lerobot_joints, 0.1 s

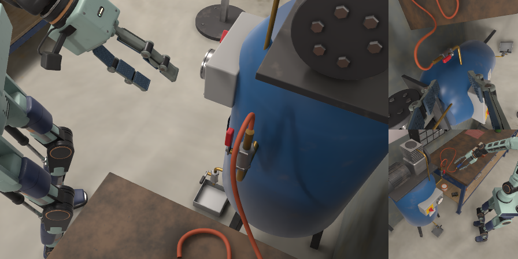R joints 65 3 19 126 56 27 26, 447 -285 1158, 65 -12 -75, -65 43 -63, 66. Torso joints 427. Camera 415 -769 1628, 14 59 -80, 98 -20 2
{"j1.pos": 65.3, "j2.pos": 2.5, "j3.pos": 18.8, "j4.pos": 126.3, "j5.pos": 55.8, "j6.pos": 27.0, "j7.pos": 25.8, "grip.pos": 48, "t1.pos": 426.7}

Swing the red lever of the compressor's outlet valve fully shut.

{"j1.pos": 61.0, "j2.pos": 4.1, "j3.pos": 19.5, "j4.pos": 123.5, "j5.pos": 38.6, "j6.pos": 22.5, "j7.pos": 37.9, "grip.pos": 48, "t1.pos": 426.7}
